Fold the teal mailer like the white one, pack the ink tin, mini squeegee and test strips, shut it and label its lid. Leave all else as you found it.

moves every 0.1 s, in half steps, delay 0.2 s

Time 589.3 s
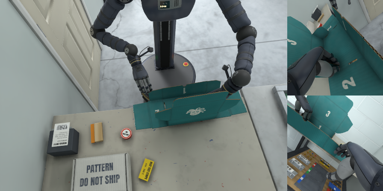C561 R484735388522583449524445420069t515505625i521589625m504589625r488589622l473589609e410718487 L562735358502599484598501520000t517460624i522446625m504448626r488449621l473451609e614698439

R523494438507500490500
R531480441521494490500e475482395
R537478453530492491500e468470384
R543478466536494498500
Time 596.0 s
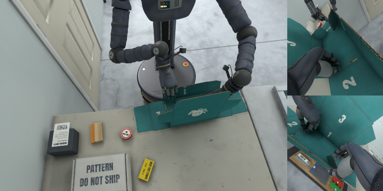C561 R514717374503599490530489405038t515520625i521573626m504573625r487574622l473575609e442712431 L563735358503599484598501521000t517460624i521447625m504449626r488450621l473452609e614698439

R496500471498464503500
R496504471498462503500
R496502471499462504500
R496502471499462504500
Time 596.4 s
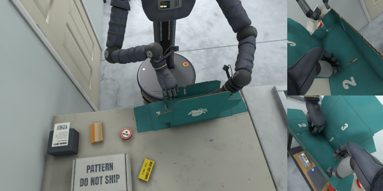C561 R513713370502599489554490416038t515520625i521573626m504573625r487574622l473575609e438707428 L563735358503599484598501521000t517460624i521447625m504449626r488450621l473452609e614698439

R496502471498462503500
R495504472497464505500
R495502472498464506500
R496502471499462504500
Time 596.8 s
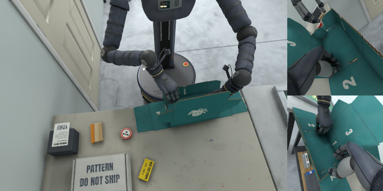C561 R512713364502599488576491435038t515520625i521573626m504573625r487574622l473575609e434703425 L563735358503599484598501521000t517460624i521447625m504449626r488450621l473452609e614698439

R496502471498462503500
R496502471498462503500
R495502472498462506500
R496502471498464506500
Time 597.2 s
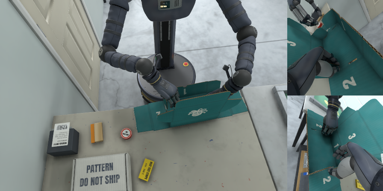C561 R511713359502599487591493458038t515520625i521573626m504573625r487574622l473575609e434698422 L563735358503599484598501521000t517460624i521447625m504449626r488450621l473452609e614698439

R496504471498464506500
R495504472499462504500
R496502471498462503500
R496502471497462505500
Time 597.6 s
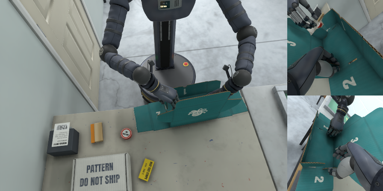C561 R509713354502599486599496484038t515520625i521573626m504573625r487574622l473575609e437693417 L563735358503599484598501521000t517460624i521447625m504449626r488450621l473452609e614698439

R496504471498462506500
R497504476499472504500
R499502487499486502500
hold
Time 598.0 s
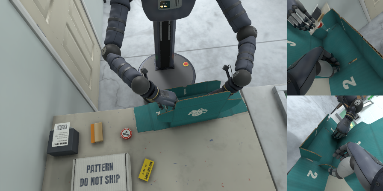C561 R508712348503599485599499515038t515520625i521573626m504573625r487574622l473575609e445685411 L563735358503599484598501521000t517460624i521447625m504449626r488450621l473452609e614698439

hold
hold
R500532493502498501500t500505500i500493500m500495500r500494500l500494500
R499558494502496501500
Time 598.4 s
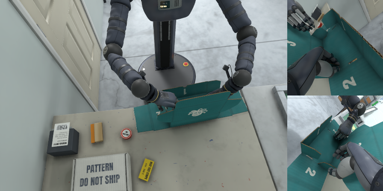C561 R508712348503599485598500519038t515520625i521573626m504573625r487574622l473575609e445685411 L563735358503599484598501521000t517460624i521447625m504449626r488450621l473452609e614698439

R499570494t500505500i500492499m500495500r500494499l500495500
R502564494500500500500t500505500i500492499m500495500r500494499l500495500
R506560495500510500500t500505500m500495500r500494500l500495500
R512554496499522502500t500505500i500495500m500495500l500495500
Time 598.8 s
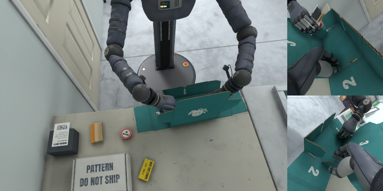C561 R508721348503599485598500520027t515525625i521566626m504568625r488568622l472570609e446688412 L563735358503599484598501521000t517460624i521447625m504449626r488450621l473452609e614698439

R514550497499528502500t500505500i500496500m500495500r500495500l500495500
R514546497500528500500t500505500i500496500m500495500r500495500l500495500
R509530497501518498500t500505500i500495500m500495500r500495500l500495500
Rt500505500i500495500m500495500r500495500l500495500 L504528501
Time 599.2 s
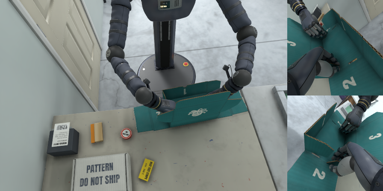C561 R510733348500599484600501505014t515531625i521559625m504562625r487560622l472563609e445696417 L563735358503599484598501521000t517460624i521447625m504449626r488450621l473452609e614698439

Rt500506500i500496501m500495500r500495500l500495500 L503516499
Rt500506500i500496500m500495500r500495500l500495500 L501504498501500498500
Rt499506500m500494500r500496500l500496500 L499502497500500500500
Rt500508497i500496498m500499499r500495500l500494500 L498502499
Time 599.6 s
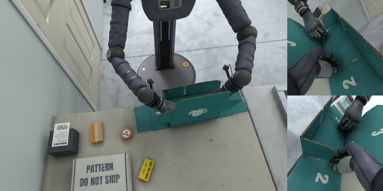C561 R511735348500599485600499500002t516537625i521553626m504555626r487554622l472556609e445697417 L563735358503599484598500521000t517460624i521446625m504449626r488450621l473452609e614698439

R494510505499502502500t501515494i500492497m501498498r500497499 L496502502500502500500
R491510516499504502500t502521490i499489495m501497497r501495498l501499500 L494502505500504500500
R488508521502506501500t502521491r501495498l502498499 L494502508500506500500
R488508521502506501500t502521492i499489496m500496499 L493502510500506500500
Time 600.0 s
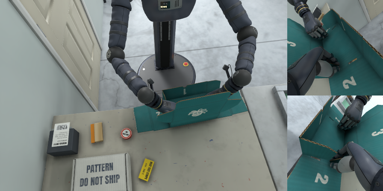C561 R511735348500599484600500499000t515538625i521551625m504553625r487552622l471552610e443698418 L563735358503599484598501520000t517459624i522446625m504448626r488449621l473451609e614698440

R488508521502506501500l501499500 L493502510500506500500
R491510520502506501500m500497499r501495498 L494502508500506500500
R493516514
R494524505
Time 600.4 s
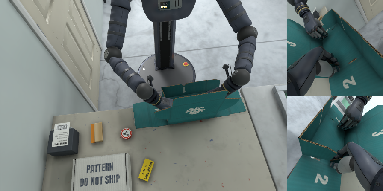C561 R509735352499599484600500495000t515538625i521550625m504552625r487552623l472552609e440699420 L561735360502599483599501516000t517459624i522446625m504448626r488449621l473451609e615699440

R496532502 Li498510496r500502499
R495540504
hold
R493540503
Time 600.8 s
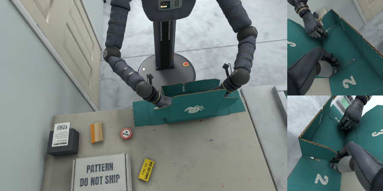C561 R509735353500599483600499493000t515537625i521549625m504551624r487551622l472552610e439700422 L561735361502599483599501514000t516459624i521446625m504448626r488449621l473451609e615699440

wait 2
Lt501490496i500505498m500504498r500501500
Lt501500500i500501500m500501500r500501500
Lt500501500i500498500m500498500r500498500l500498500
Lt500502500i500497500m500497500r500497500l500497500
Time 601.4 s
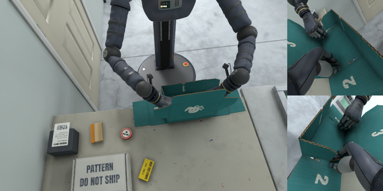C561 R509735353500599483600499493000t515537625i521549625m504551624r487551622l472552610e439700422 L561735361502599483599501514000t516461625i520446625m504448626r487450621l473451609e614699440

Lt500503500i500496500m500496500r500495500l499495500
Lt499507500i500492500m500490500r500492500l500488500
Lt499515500i500485500m500484500r500487500l499483501
Lt499521500i500479500m500482499r500478500l500475500
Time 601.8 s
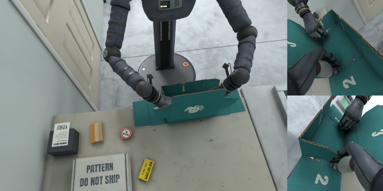C561 R509735353500599483600499493000t515537625i521549625m504551624r487551622l472552610e439700422 L561734361502599483599501514008t516465625i520441625m504443626r487444621l472445609e615699440

Lt500525499i501475500m500481499r500473501l500474500
Lt500519499i501483500m500481499l499479499
Lr500487500l501488499
Ll501496499
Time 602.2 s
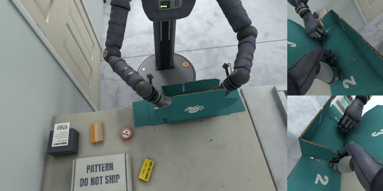C561 R509735353500599483600499493000t515537625i521549625m504551624r487551622l472552610e439700422 L561734361502599483599501514053t515487625i521416626m504422626r487419622l472417610e615699440

Ll501499499
hold
hold
hold
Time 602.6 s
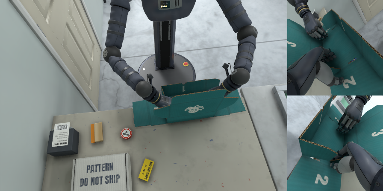C561 R509735353500599483600499493000t515537625i521549625m504551624r487551622l472552610e439700422 L561734361502599483599501514068t515495624i521412625m504412625r487411622l473413610e615699440

hold
Ll499496499
L499484497
L498448499e512474489
L498418499
L500410500
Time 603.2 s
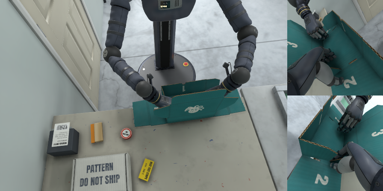C561 R509735353500599483600499493000t515537625i521549625m504551624r487551622l472552610e439700422 L561732361502599483599501515068t515495624i521412625m504412625r487411622l473410609e615698440

L504422505503494502500
L510440517505482506500
L518462527505472511500
L523484530504466512500
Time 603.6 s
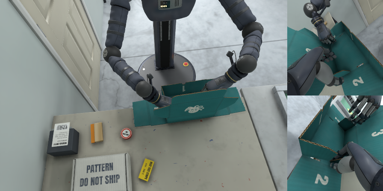C561 R509735353500599483600499493000t515537625i521549625m504551624r487551622l472552610e439700422 L561714363501599484598502518068t515495624i521412625m504412625r487411622l473409609e618691438

L523496530504464512500
L521502529505464513500
L520502531505464513500
L522502532507466512500
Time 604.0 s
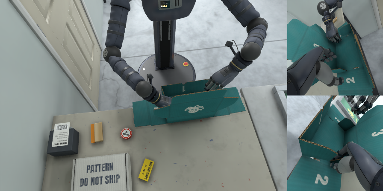C561 R509735353500599483600499493000t515537625i521549625m504551624r487551622l472552610e439700422 L566709372495599486589510545068t515495624i521412625m504412625r487411622l473409609e628694449

L522502532505466511500
L521504534504464512500
L517506538502462511500
L516512545500462507500
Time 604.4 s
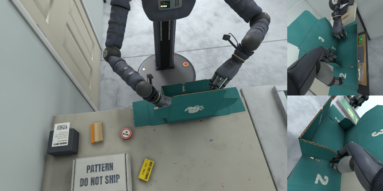C561 R509735353500599483600499493000t515537625i521549625m504551624r487551622l472552610e439700422 L571709380490599487573516566068t515495624i521412625m504412625r487411622l473409609e635695461

L511516548499464504500
L508518552498464503500
L507520553499462502500
L506520555499462502500
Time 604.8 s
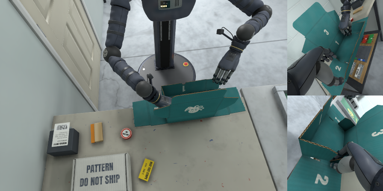C561 R509735353500599483600499493000t515537625i521549625m504551624r487551622l472552610e439700422 L573711390490598483554520582068t515495624i521412625m504412625r487411622l473409609e640695472

L506522555496464502500
L507524553495464504500
L505534542489466505500
L501550523482472509500
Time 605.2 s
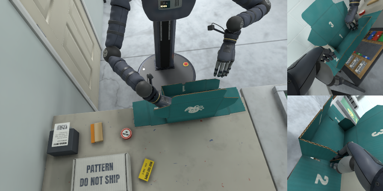C561 R509735353500599483600499493000t515537625i521549625m504551624r487551622l472552610e439700422 L575715404493597477527524593068t515495624i521412625m504412625r487411622l473409609e643696489

L501564506473480511500
L503570495469484510500
L503572488466486508500
L503572478465490505500
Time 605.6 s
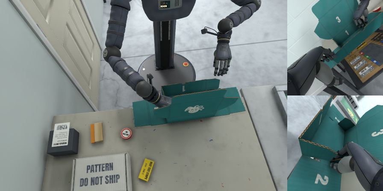C561 R509735353500599483600499493000t515537625i521549625m504551624r487551622l472552610e439700422 L575727407491590458509542590068t515495624i521412625m504412625r487411622l473409609e634706508

L501562467469490503500
L501546452473490504500
L498526443485492507500
L495502436498498511500
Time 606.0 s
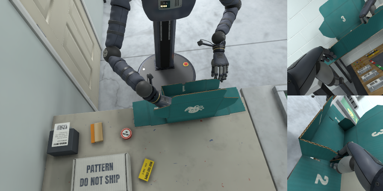C561 R509735353500599483600499493000t515537625i521549625m504551624r487551622l472552610e439700422 L576738400492578438500562578068t515495624i521412625m504412625r487411622l473409609e614719521

L489484434510504514500
L480478440523508516500
L473478450533506513500e566474385
L465478462537504506500i500498500
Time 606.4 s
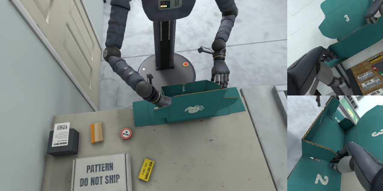C561 R509735353500599483600499493000t515537625i521549625m504551624r487551622l472552610e439700422 L573736388483580442495558582067t515495624i521413626m504412625r487411622l472409609e618721506

L462478471538502502500
L457480478538500497500i500497499
L464486485529498496500
L481494492517500497500
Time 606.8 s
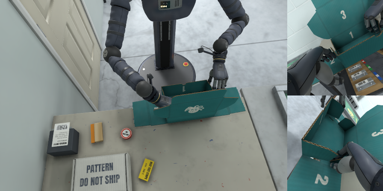C561 R509735353500599483600499493000t515537625i521549625m504551624r487551622l472552610e439701422 L567732383481591463495537593068t515495624i521413626m504412625r487411622l472409609e623718488

L496500495506500499500i501498500
hold
hold
Li501500501
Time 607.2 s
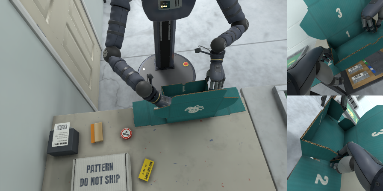C561 R509735353500599483600499493000t515537625i521549625m504551624r487551622l472552610e439701422 L563731383482594472495527596069t515495624i521410625m504412625r487411622l472409609e620718478

L499504494
L498504492
L497506491i500501500
hold
L499504494i500501500
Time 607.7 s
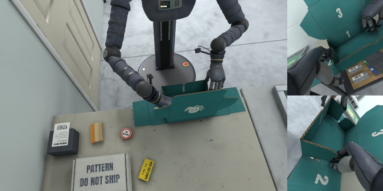C561 R509735353500599483600499493000t515537625i521549625m504551624r487551622l472552610e439701422 L563731383482594472495528596069t515495624i521410626m504412625r487411622l472409609e620719478

hold
Lt500495500i500502500m500502500r500502500l500502501
L494506505504500498500t500487501i500510500m500511501r500510500l500511501
L487508515506498495500t500487500i500511499m500512500r500512500l500512500
L482504505510498492500t500489500i500511500m500512500r500512500l500510499
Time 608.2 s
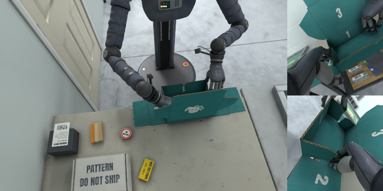C561 R509735353500599483600499493000t515537625i521549625m504551624r487551622l472552610e439701422 L563731383483595472495527596061t515490624i521414626m504415625r487414622l473413610e620719478

L481496482510498492500t500491500i500512500m500513500r500512500l500509499
L481494470510498492500t500491500i500512500m500512500r500513500l500512500
L481494470508498491500t500491500i500512500m500513500r500513500l500513500
L480494476508498491500t500502500i500511500m500506500r500506500l500507500
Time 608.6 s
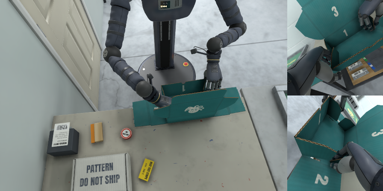C561 R509735353500599483600499493000t515537625i521549625m504551624r487551622l472552610e439701422 L560731383488597477494522597035t515478624i521427625m504430626r487428622l473426609e617720474

L478494483507496493500t501498500i500501500m500501500r500505500l500505500
L479494488507496493500t502488497i500501499m500500499l500502500
L483496493506496495500t503477494i500502498m500502498
L485498494503496495500t503475494i500507498m500504498
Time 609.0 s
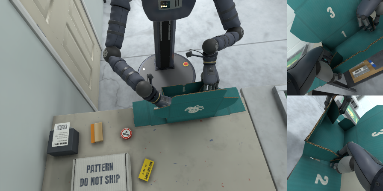C561 R509735353500599483600499493000t515537625i521549625m504551624r487551622l472552610e439701422 L556729380494598483493517598029t514481625i521435626m504438626r487438622l473436609e611720464

L485498494503496495500t503482495i500508498
L486498495505496496500t502487496i500510497m500504499r500502500l500503500
L487498494t502489497i500508498m501504500r500503500l500504500
L489500495501498498500r500503500
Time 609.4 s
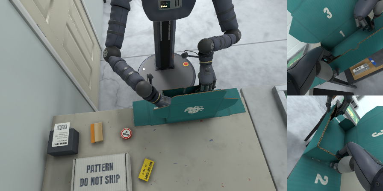C561 R509735353500599483600499493000t515537625i521549625m504551624r487551622l473552610e439701422 L553729381499599487491513599008t514465622i521441623m504442623r487440622l473438609e605720459

L489500495501498498500t503489497m500503500r500503500l500503500
L486500495503498499500t504489497i500505499m500503500r500503500l500503500
L485500497503498499500t504489497i500507498m500504499r500503500
L487500498503498499500i500508498m500505498r500503499l500502500
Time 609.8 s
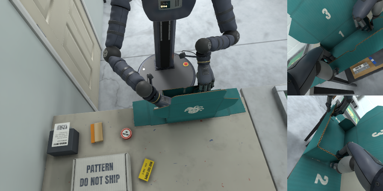C561 R509735353499599483600499493000t515537625i521549625m504551624r487551622l473552610e439701422 L551728381500599488489512599004t513463622i521443624m504444624r487444622l472442609e603720458

L486502500503498499500t504490498i500507498m500505498l500502500
L487502498t504493498i500504499r500502500l500502500
Lt504495499i500502499m500503499
Lt504497500i500501500m500502500
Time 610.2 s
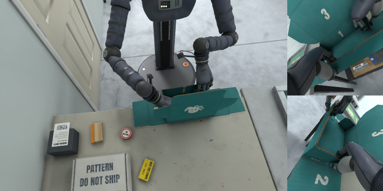C561 R509735353499599483600500493000t515537625i521549625m504551624r487551622l473552610e439701422 L550728382501599490487510599005t513464623i521444624m504446624r487447622l472445609e601720456

Lt503499500i500499500m500501500
Lt502499500
Lt501500500i500499501m501500500
hold
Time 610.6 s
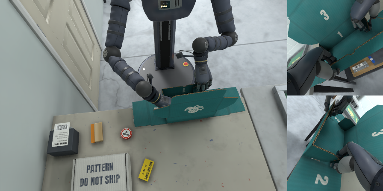C561 R509735353499599483600499493000t515537625i521549625m504551624r487551622l473552610e439701422 L549728382501599490488510599007t515466624i521443624m504446625r487448622l472446609e601720456

Lt501500500i500499500e484510509
L499504494e459524521
Li500499500m499500500e441534530
Lt500499500e433534531
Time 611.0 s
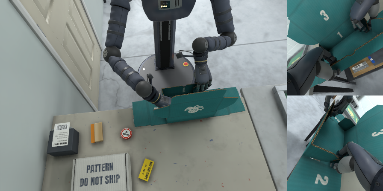C561 R509735353499599483600499493000t515537625i521549625m504551624r487551622l473552610e439700422 L549727382501599489488511599010t515468624i521442625m505445625r487448622l472446609e600721457

Le438526528
Lt500499500
hold
L501504496501500498500
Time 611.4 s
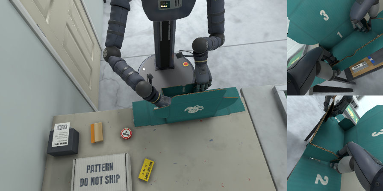C561 R509735353499599483600499493000t515537625i521549625m504551624r487551622l473552610e439700422 L549727382501599490488510599011t515469625i521441625m504445625r487448622l472446609e587728463

hold
hold
hold
R495542504491500503500 L495506514500500500500t500499500e513502509
R495542507476500503500 L492508529500502500500t500499500e526502515
